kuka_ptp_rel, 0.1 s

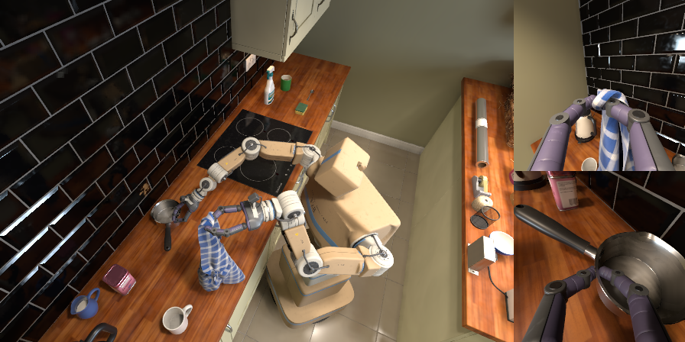R joints 102 27 -113 59 -25 -4 -159, 729 -252 972, 79 22 -56, 28 -96 2, 0, tips 0 -8 146, 0 6 147. L joints 103 -11 -23 71 26 -82 88, 599 118 1476, 100 -5 2, -5 -100 -1, 0, tips 0 6 147, 0 -9 148. Torso joints 437. Camera 625 515 2165, -24 -60 -77, -94 34 3

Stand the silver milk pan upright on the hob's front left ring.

R: PTP_REL {A1 0.74, A2 2.59, A3 -0.38, A4 3.10, A5 0.76, A6 1.68, A7 -2.02}
L: PTP_REL {A1 -0.02, A2 0.00, A3 0.05, A4 -0.01, A5 -0.02, A6 0.03, A7 -0.01}
